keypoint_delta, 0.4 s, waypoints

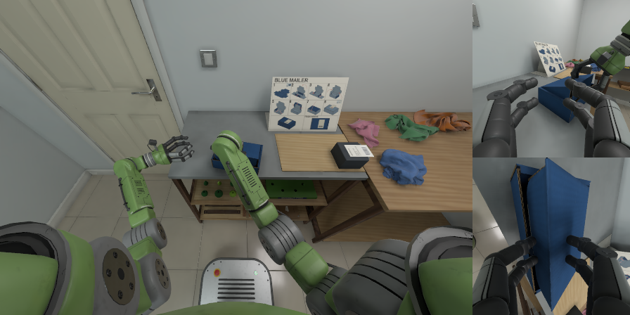R 1 577 461, 12 85 52, 18 -53 83, 46, tips 18 -31 147, 18 32 147, -18 31 147, -18 -31 147. L -217 529 481, 87 0 49, 49 -4 -87, 42, tips 19 29 146, 18 -29 147, -18 -29 147, -18 29 147. Base. Camera 1537, 0 79 61, 100 0 0

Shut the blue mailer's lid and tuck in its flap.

R505492522488507447488545443t500505499i500493499m500492499r500508499 L500500501502501495498501503t500500500i500500500m500500500r500500500 B500500500
